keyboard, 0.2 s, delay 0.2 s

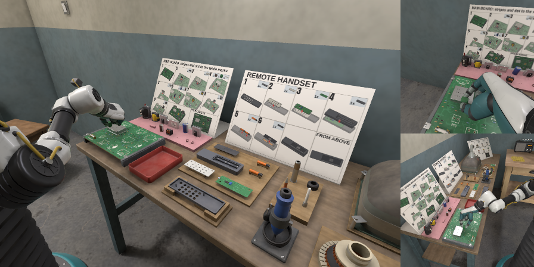R -369 379 793, -40 84 36, 66 -1 75, 3, tips 15 34 124, 16 58 125, 7 45 62, -10 42 56, -22 41 51. Base. Camera 465, 0 48 88, 100 0 0

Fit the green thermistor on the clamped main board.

> a3 f7 s1 x3
